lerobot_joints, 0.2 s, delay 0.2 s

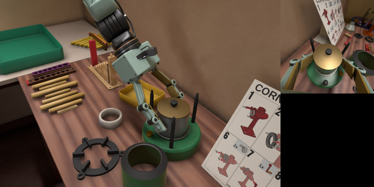R joints 10 53 102 -90 36 -38, 886 -347 885, 24 -64 -73, -94 -35 -1, 122. Torso joints 155. Camera 480 -800 1397, 44 69 -58, 84 -54 0
{"j1.pos": 9.6, "j2.pos": 52.9, "j3.pos": 102.0, "j4.pos": -90.2, "j5.pos": 36.3, "j6.pos": -37.8, "grip.pos": 69, "t1.pos": 155.0}

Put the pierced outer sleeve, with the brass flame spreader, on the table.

{"j1.pos": 9.6, "j2.pos": 52.9, "j3.pos": 101.9, "j4.pos": -89.4, "j5.pos": 36.1, "j6.pos": -38.8, "grip.pos": 53, "t1.pos": 155.1}
